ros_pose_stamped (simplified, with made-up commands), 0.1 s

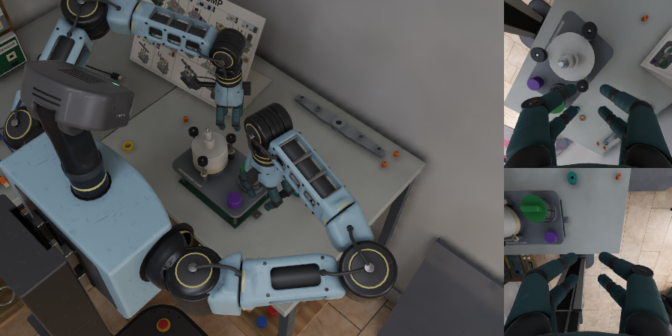R 343 -147 260, 0 0 -100, -1 -100 0, 29, tips 18 -22 131, 19 23 131, -19 23 131, -19 -23 131. L 467 80 222, 0 0 -100, 79 61 0, 31, tips 18 24 131, 19 -23 131, -19 -23 131, -19 24 131. Base. Camera -145 -567 1230, 43 41 -81, 68 -73 0
right_pose: {position: {x: 0.3428, y: -0.1469, z: 0.2598}, orientation: {x: -1.000, y: 0.003, z: 0.001, w: 0.001}}
right_gripper: {position: 0.0289}
right_thumb: {thumb_x: 0.0181, thumb_y: -0.0223, thumb_z: 0.1307}
right_index: {index_x: 0.0186, index_y: 0.0227, index_z: 0.1312}
right_middle: {middle_x: -0.0186, middle_y: 0.0227, middle_z: 0.1308}
right_ring: {ring_x: -0.0186, ring_y: -0.0228, ring_z: 0.1310}
left_pose: {position: {x: 0.4669, y: 0.0803, z: 0.2222}, orientation: {x: -0.442, y: -0.897, z: 0.001, w: 0.002}}
left_gripper: {position: 0.0309}
left_thumb: {thumb_x: 0.0184, thumb_y: 0.0238, thumb_z: 0.1309}
left_index: {index_x: 0.0186, index_y: -0.0233, index_z: 0.1307}
left_middle: {middle_x: -0.0186, middle_y: -0.0234, middle_z: 0.1308}
left_ring: {ring_x: -0.0186, ring_y: 0.0235, ring_z: 0.1310}
base: {forward: 0.0000, left: 0.0000, turn_left: 0.000}

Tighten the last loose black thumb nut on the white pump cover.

right_pose: {position: {x: 0.3427, y: -0.1468, z: 0.2599}, orientation: {x: -1.000, y: 0.003, z: 0.001, w: 0.001}}
right_gripper: {position: 0.0294}
right_thumb: {thumb_x: 0.0180, thumb_y: -0.0225, thumb_z: 0.1308}
right_index: {index_x: 0.0186, index_y: 0.0231, index_z: 0.1313}
right_middle: {middle_x: -0.0186, middle_y: 0.0223, middle_z: 0.1308}
right_ring: {ring_x: -0.0186, ring_y: -0.0230, ring_z: 0.1310}
left_pose: {position: {x: 0.4727, y: 0.0705, z: 0.2016}, orientation: {x: -0.250, y: -0.968, z: 0.001, w: 0.002}}
left_gripper: {position: 0.0311}
left_thumb: {thumb_x: 0.0184, thumb_y: 0.0239, thumb_z: 0.1308}
left_index: {index_x: 0.0186, index_y: -0.0225, index_z: 0.1306}
base: {forward: 0.0000, left: -0.0002, turn_left: -0.001}
